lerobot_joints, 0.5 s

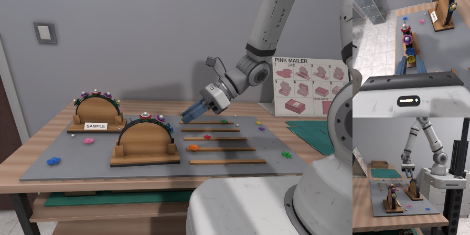R joints -2 27 138 79 52 -155, 402 185 139, -2 78 -63, 100 -4 -8, 24. Torso joints 538. Base. Camera -102 277 367, 91 -12 -41, -10 -99 5
{"j1.pos": -1.9, "j2.pos": 26.9, "j3.pos": 138.1, "j4.pos": 78.6, "j5.pos": 52.4, "j6.pos": -155.1, "grip.pos": 22, "t1.pos": 537.8, "forward.pos": 0.0, "left.pos": 0.0, "turn_left.pos": 0.0}

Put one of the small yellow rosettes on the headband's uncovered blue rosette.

{"j1.pos": -1.7, "j2.pos": 27.9, "j3.pos": 138.4, "j4.pos": 80.1, "j5.pos": 53.8, "j6.pos": -156.6, "grip.pos": 21, "t1.pos": 537.8, "forward.pos": 0.0, "left.pos": 0.0, "turn_left.pos": 0.0}
